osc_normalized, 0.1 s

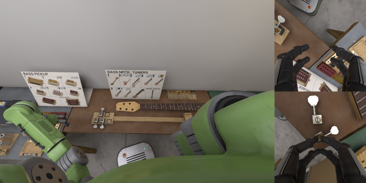R 99 -653 55, 0 0 -100, 61 -79 0, 5, tips 18 -12 146, 18 10 147, -18 6 145, -18 -5 146. L 385 411 134, 0 0 -100, -39 92 0, 57, tips 18 37 146, 18 -37 146, -18 -36 146, -18 37 146. Base. Head -16 57. Camera 99 -21 789, 52 -15 -84, -28 -96 0

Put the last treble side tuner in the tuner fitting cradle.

[0.043, 0.036, 0.091, -0.004, -0.014, 0.084, 1.00, 0.000, 0.007, -0.002, 0.000, 0.000, 0.000, 0.000, -0.009, -0.008, 0.000, 0.008, -0.008, 0.000, 0.000, 0.000, 0.000, 0.000, 0.000, 0.08, 0.000, 0.000, 0.000, 0.000, 0.000, 0.000, 0.000, 0.000, 0.000, 0.000, 0.000, 0.000, 0.000, 0.000, 0.000, 0.000, 0.000]
